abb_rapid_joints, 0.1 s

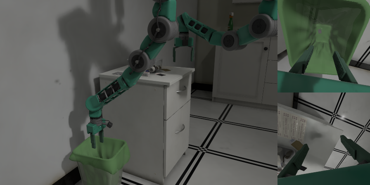R joints -29 10 42 59 123 144 152, 475 26 710, 0 0 -100, 0 -100 0, 104. L joints 61 2 22 31 163 64 -21, 187 574 295, 0 0 -100, -85 53 0, 61. Torso joints 101. Base. Camera -1016 415 962, 95 -6 -29, -7 -100 -2
T_ROB_R: MoveAbsJ [-28.9,9.9,41.5,59.5,122.9,144.1,151.8], vmax, fine, tool0;
T_ROB_R: g_MoveTo 104.0;
T_ROB_L: MoveAbsJ [61.2,1.7,21.6,31.0,162.9,63.5,-20.6], vmax, fine, tool0;
T_ROB_L: g_MoveTo 60.8;
Set_torso [101.0];
Set_base [0.0,0.0,0.0];

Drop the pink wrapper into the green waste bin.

T_ROB_R: MoveAbsJ [-28.8,9.8,41.6,59.5,122.9,144.2,151.7], vmax, fine, tool0;
T_ROB_L: MoveAbsJ [60.7,-1.6,24.4,33.6,162.1,66.1,-20.9], vmax, fine, tool0;
